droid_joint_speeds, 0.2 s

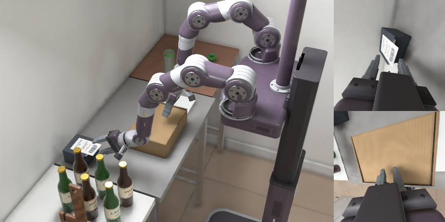R joints -20 47 45 83 -37 -16 55, 430 -17 137, 24 26 -94, 7 -97 -25, 22. L joints 7 81 33 56 1 -52 -94, 622 267 102, 87 13 -48, -48 -1 -88, 52. Torso joints 978. Base. Camera -203 1431 1443, 31 -71 -63, -92 -40 0

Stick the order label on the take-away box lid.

[0.35, 0.32, -0.66, 0.18, -0.87, 0.09, 0.54, 0.76, 0.01, 0.20, -0.15, -0.21, -0.01, 0.16, 0.00, 0.45, 0.000, 0.000, 0.000, 0.00]
